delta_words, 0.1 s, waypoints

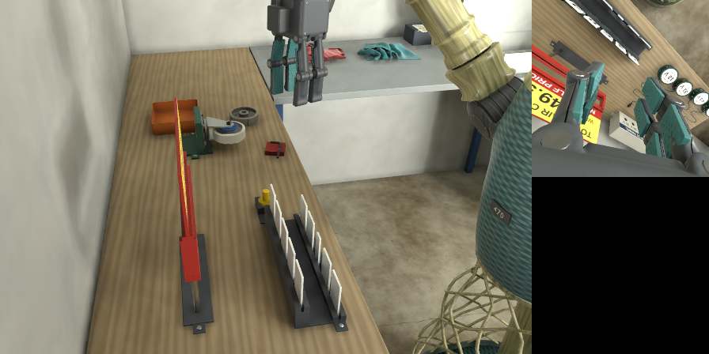R 46 311 741, -2 100 -6, 56 -4 -83, 51. Camera 762, 0 55 84, 100 1 0

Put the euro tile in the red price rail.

R left 2 down 40 away 7 tipnear 1 ccw 9 tipleft 1 close 21
